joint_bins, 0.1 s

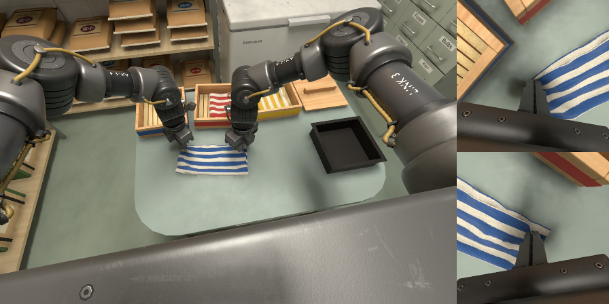R joints 83 12 -121 89 -57 -6 133, 495 -126 24, 0 0 -100, 55 -83 0, 3. L joints 85 2 -127 73 -53 5 107, 546 80 24, 0 -1 -100, -84 -54 0, 2. Torso joints 812. Camera 115 -12 690, 48 -9 -87, -18 -98 0

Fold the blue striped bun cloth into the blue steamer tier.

128 128 128 128 128 128 128 0 128 128 128 127 128 128 128 0 128
